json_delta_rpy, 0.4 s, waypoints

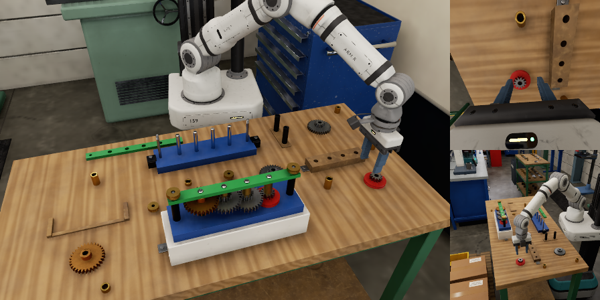R 547 434 69, -1 0 -100, -99 -16 1, 51. Base. Camera 1248 -50 724, -77 9 -63, 12 99 -1

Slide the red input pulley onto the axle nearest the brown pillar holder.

{"arm": {"position": {"x": 11.1, "y": 23.1, "z": -14.6}, "rotation": {"roll": 0.4, "pitch": -0.3, "yaw": 0.0}}, "base": {"forward": 0.1, "left": 0.0, "turn_left": 0.0}}
